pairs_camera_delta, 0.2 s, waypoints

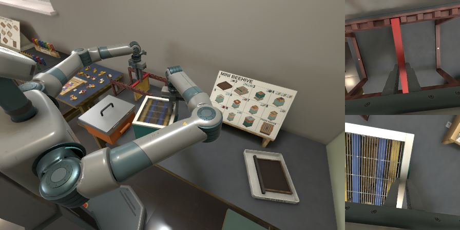R 8 -13 964, -1 71 71, 98 15 -14, 19. L -260 -276 1306, -1 71 71, 88 34 -33, 18. Base. Camera 902, 1 -71 -71

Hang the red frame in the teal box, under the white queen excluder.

R: position x=+16 y=+0 z=-4 grip=-19 | L: position x=+1 y=-13 z=-12 rotation rx=-0.1 ry=+0.0 rz=+0.0 grip=-18 | base forward=+0 left=+0 turn_left=+0.0
